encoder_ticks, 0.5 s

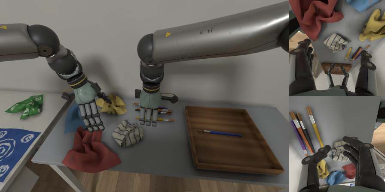R joints 122 3 -119 91 -63 33 3, 518 20 108, -3 0 -100, -100 9 3, 34, tips 0 -26 145, 23 24 147, 0 26 147, -23 24 147. L joints 129 51 -125 112 -60 31 -27, 502 208 137, 0 -33 -94, 100 0 0, 126, tips 0 76 145, 23 -75 146, 0 -74 147, -23 -74 147. Torso joints 617. Base. Camera 139 10 552, 75 7 -65, 9 -100 0
3433,2081,698,3079,1337,2420,2078,34,0,-26,145,23,24,147,0,26,147,-23,24,147,3514,2628,631,3319,1364,2396,1745,126,0,76,145,23,-75,146,0,-74,147,-23,-74,147,617,0,0,2048

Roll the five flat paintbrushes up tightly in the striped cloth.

3386,2119,733,3058,1308,2440,2228,30,0,-25,145,23,23,146,0,24,146,-23,23,146,3515,2628,631,3319,1364,2396,1744,126,0,76,145,23,-74,146,0,-73,147,-23,-74,147,617,0,0,2048
